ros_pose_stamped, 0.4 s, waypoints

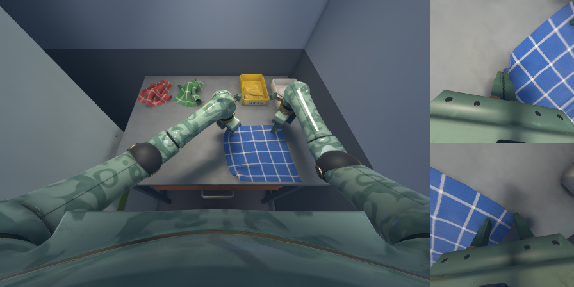R 542 -301 813, -1 -1 -100, 73 -68 0, 48. L 521 -68 845, 26 -20 -94, -75 -66 -6, 2. Base. Head 0 60. Camera 123 0 1385, 50 0 -87, 0 -100 0
right_pose: {position: {x: 0.5421, y: -0.3011, z: 0.8135}, orientation: {x: 0.918, y: 0.397, z: -0.006, w: 0.004}}
right_gripper: {position: 0.0484}
left_pose: {position: {x: 0.5213, y: -0.0677, z: 0.8451}, orientation: {x: 0.896, y: -0.412, z: 0.162, w: 0.040}}
left_gripper: {position: 0.0019}
base: {forward: 0.0000, left: 0.0000, turn_left: 0.000}
head: {pan: -0.001, tilt: 1.049}

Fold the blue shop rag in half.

right_pose: {position: {x: 0.5389, y: -0.2984, z: 0.8120}, orientation: {x: 0.918, y: 0.397, z: -0.007, w: 0.004}}
right_gripper: {position: 0.0384}
left_pose: {position: {x: 0.5214, y: -0.0677, z: 0.8449}, orientation: {x: 0.898, y: -0.408, z: 0.160, w: 0.043}}
left_gripper: {position: 0.0000}
base: {forward: -0.0001, left: -0.0002, turn_left: -0.001}
